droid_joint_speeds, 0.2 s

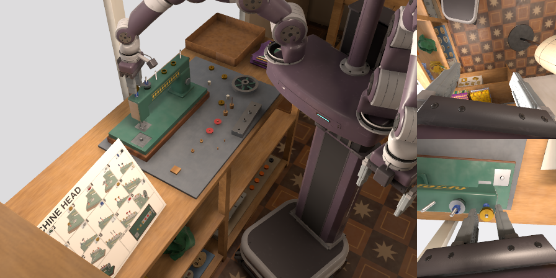R joints 38 48 19 66 0 46 18, 458 -500 265, 1 -1 -100, 83 56 0, 33. L joints 36 -12 34 108 0 50 -36, 294 359 432, 0 0 -100, 0 100 0, 94. Torso joints 939. Base. Camera 946 574 1230, -41 -54 -73, -79 61 -1

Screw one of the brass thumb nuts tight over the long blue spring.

[0.00, -0.02, 0.02, 0.02, -0.01, -0.02, -2.11, 0.64, 0.00, 0.00, 0.00, 0.00, 0.00, 0.00, 0.00, 0.00, 0.000, 0.000, 0.000, 0.00]
